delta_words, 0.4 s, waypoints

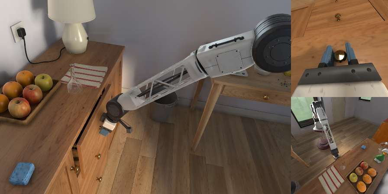R -124 794 719, -37 93 6, -15 0 -99, 34. Camera 874, 6 62 78, 100 -10 0

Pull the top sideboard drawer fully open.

R right 154 near 25 tipaway 0 close 34
